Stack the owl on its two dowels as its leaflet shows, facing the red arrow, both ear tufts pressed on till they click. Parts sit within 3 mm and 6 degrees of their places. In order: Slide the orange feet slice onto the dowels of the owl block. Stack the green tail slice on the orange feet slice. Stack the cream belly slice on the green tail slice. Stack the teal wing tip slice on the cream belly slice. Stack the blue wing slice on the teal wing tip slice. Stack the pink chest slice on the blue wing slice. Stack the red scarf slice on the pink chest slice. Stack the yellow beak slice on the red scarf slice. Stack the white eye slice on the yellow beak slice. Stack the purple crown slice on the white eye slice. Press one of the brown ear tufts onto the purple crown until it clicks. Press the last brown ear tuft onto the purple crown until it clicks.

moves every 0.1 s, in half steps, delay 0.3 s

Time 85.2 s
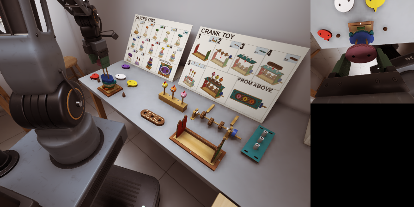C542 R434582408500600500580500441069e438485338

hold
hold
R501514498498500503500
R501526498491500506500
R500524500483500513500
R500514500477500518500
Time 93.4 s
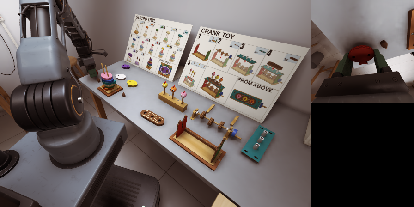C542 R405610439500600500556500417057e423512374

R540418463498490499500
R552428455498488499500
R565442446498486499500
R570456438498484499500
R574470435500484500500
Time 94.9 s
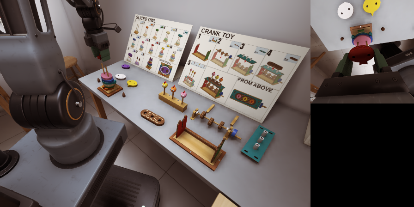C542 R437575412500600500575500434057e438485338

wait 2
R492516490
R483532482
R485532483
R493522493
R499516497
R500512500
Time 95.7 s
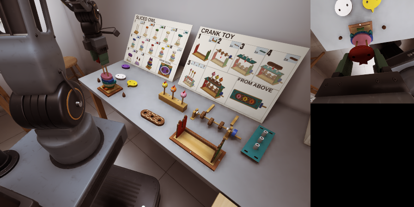C542 R435579409500600500575500433057e438485338

R500510500
R500508500
hold
R500502500
hold
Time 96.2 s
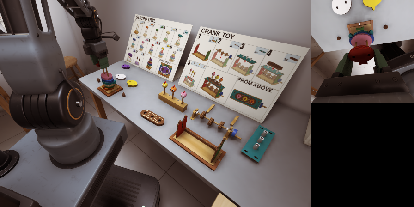C542 R434583409500600500575500433057e437485339

hold
R499522497
R499546497
R498558499
R500554500
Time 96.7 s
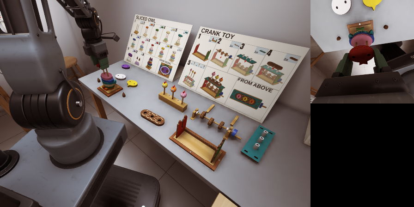C542 R434584409500600500575500433057e437485340

R501538498
R500520500
R500508500
R500502500
hold
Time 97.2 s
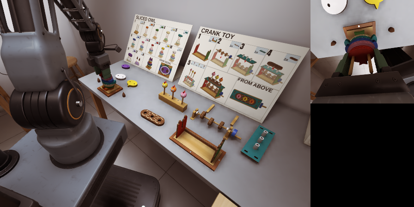C542 R434597408500600500575500433057e437488347

hold
hold
R500500500500500500513
hold
hold
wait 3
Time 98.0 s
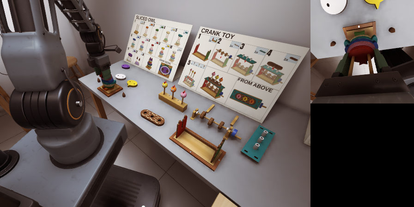C542 R434597409500600500575500433058e437489348

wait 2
R502464501500500500509
R508430503500498500500
R529412511500494500500
R553424521500492500500
R578456530500492500500
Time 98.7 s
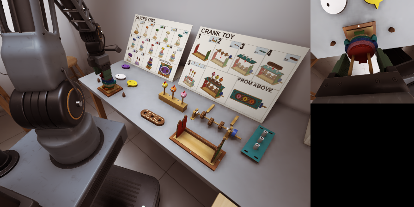C542 R434595409500600500575500433070e437488346

R595496534500490500500
R594538535498488499500
R578570530498488499500
R554592520500486500500
R535604512500486500500
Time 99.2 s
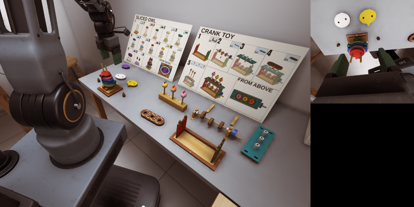C542 R450580414500600500579500439079e442486342

R520600506501488498500
R508586503501490498500
R503552499
hold
hold
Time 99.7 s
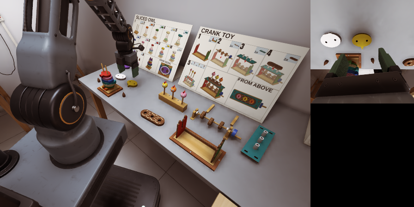C542 R463603420500600499586500449079e449496359

hold
hold
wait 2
R498520499
R498540499
R498544499500498500500
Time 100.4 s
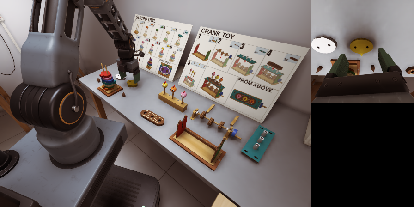C542 R464609420500600500587500451079e450499363

R500532500
R500520500
R500514500
hold
hold
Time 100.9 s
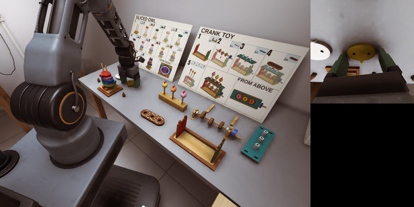C542 R463618419500600500587500451079e451502367

R500500500500500500483
hold
hold
hold
hold
hold
